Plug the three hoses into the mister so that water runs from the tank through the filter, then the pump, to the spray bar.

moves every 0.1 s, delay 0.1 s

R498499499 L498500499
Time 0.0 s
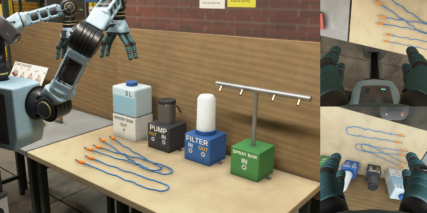C515 R461556643500600500413500549112t519434631i519566631m481566631r481434631e441534576 L401568710500600500587500451112t519566631i519434631m481434631r481566631e335538681

R498500500
R499502500501498500500
R499505502502494501500e502502498
R500509504504489503500e503503496
R500513506506484504500e505504494
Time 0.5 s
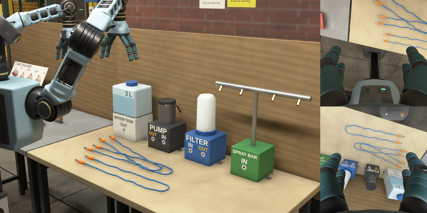C515 R461557643499600501411498545112t519434631i519566631m481566631r481434631e442534576 L401568709500600500587500451112t519566631i519434631m481434631r481566631e335538681

R500517507508480504500e507507492
R500522509511476505500e508509490 L498499500
R498526512513472505500e509511488
R496529514516468505500e510512487
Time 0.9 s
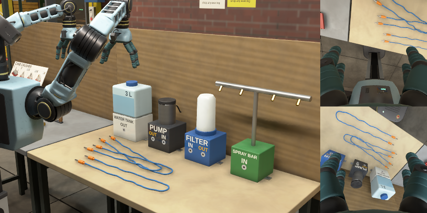C515 R461563646492599509403490524112t519434631i519566631m481566631r481434631e444536573 L401568710500600500587500451112t519566631i519434631m481434631r481566631e335538681

R493531516519464505500e512514486
R490533518523462504500e513517485
R486534520527460503500e514519484
R481535522531460501500e514522483
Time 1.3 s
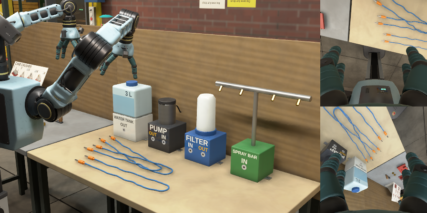C515 R459576653476593527406484471112t519434631i519566631m481566631r481434631e448541568 L401568710500600500587500451112t519566631i519434631m481434631r481566631e335538681

R476535524536460500500e516525483
R469535528543465503500e520534482
R466533536546483516500e528549483
R471529544537511542500e536568487
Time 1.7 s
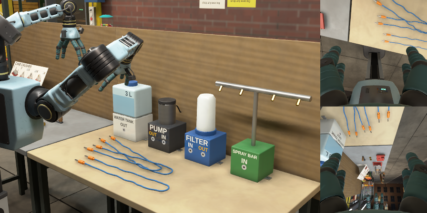C515 R449588663454573551430506428112t519434631i519566631m481566631r481434631e454550562 L401568710500600500587500451112t519566631i519434631m481434631r481566631e335538681

R482527549517533570500e538579496
R487533551495541589500e535587507
R481547551477538598500e529589519
R462564548464530599500e521590531
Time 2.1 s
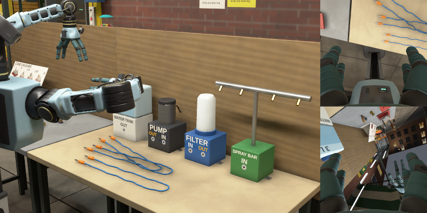C515 R443598682443515581425451456112t519434631i519566631m481566631r481434631e467576560 L401568709500600500587500451112t519566631i519434631m481434631r481566631e335538681

R443574544458522589500e512586542
R434568545461515563500e506575554
R441552550470510524500e501560567
R450534553480503488500e497541577
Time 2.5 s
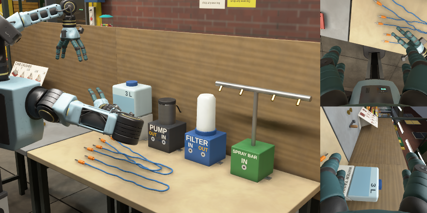C515 R425622699459507591500400507112t519434631i519566631m481566631r481434631e472608574 L401568710500600500587500451112t519566631i519434631m481434631r481566631e335538681

R449523548485492466500e494523582
R441517536487480457500e490507584
R432514521488470453500e486495583
R427512505489462452500e481485580
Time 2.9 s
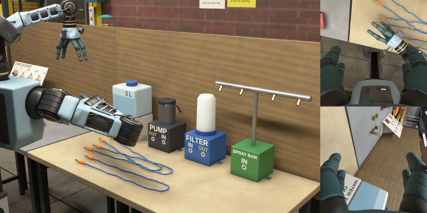C515 R406631715458538582460411522112t519434631i519566631m481566631r481434631e470619602 L401568710500600500587500451112t519566631i519434631m481434631r481566631e335538681

R428510490490455452500e476475576
R435508478491451453500e473469568
R445507468491449455500e470466560
R456505463491449459500
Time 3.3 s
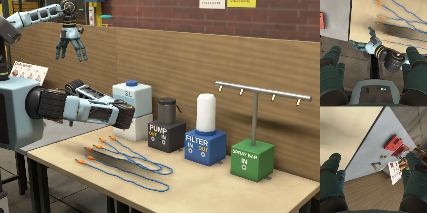C515 R381636711455573551413452492112t519434631i519566631m481566631r481434631e462612629 L401568710500600500587500451112t519566631i519434631m481434631r481566631e335538680

R467502461491450462500
R477500462491453466500
R485499464491457471500
R491498468490463475500e471473523
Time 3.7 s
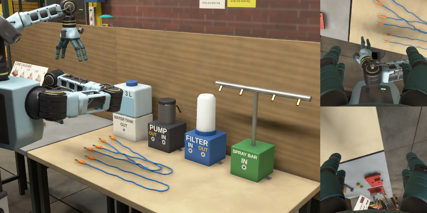C515 R370638696474595519420490440112t519434631i519566631m481566631r481434631e450600646 L401568710500600500587500451112t519566631i519434631m481434631r481566631e335538680

R495496474491469479500e475476518
R498496479492475483500e479480513
R500496485494482488500e485485508
R500497490496489492500
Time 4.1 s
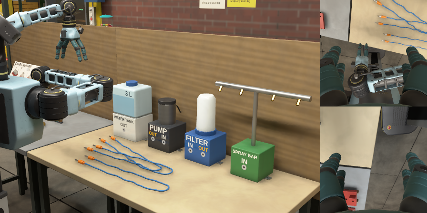C515 R369637686495600503447500415112t519434631i519566631m481566631r481434631e441591652 L401568710500600500587500451112t519566631i519434631m481434631r481566631e335538680

R500498494498494496500
R500499497
hold
hold
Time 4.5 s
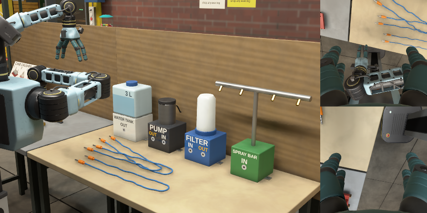C515 R369636685500600500454500411112t519434631i519566631m481566631r481434631e438588654 L401568710500600500587500451112t519566631i519434631m481434631r481566631e335539680

hold
hold
hold
R499499499
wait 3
B501499499
B507497496
B518493491
